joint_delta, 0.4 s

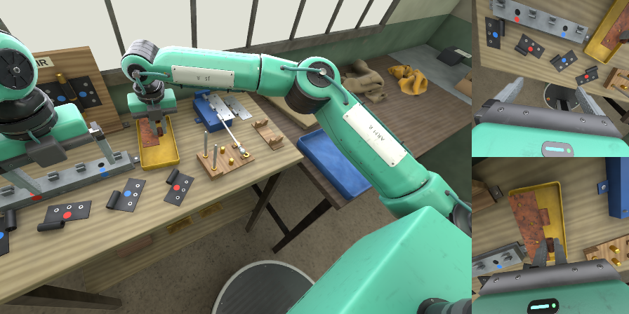R joints 108 -6 -107 50 -64 89 -112, 691 94 76, -1 -1 -100, -27 -96 1, 15. L joints 132 49 -111 98 117 -98 45, 556 296 196, 0 0 -100, 0 -100 0, 110. Torso joints 461. Base. Camera 240 216 552, 42 -43 -80, -58 -80 12

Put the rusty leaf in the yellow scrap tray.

R498502498507496493504485 B500500500
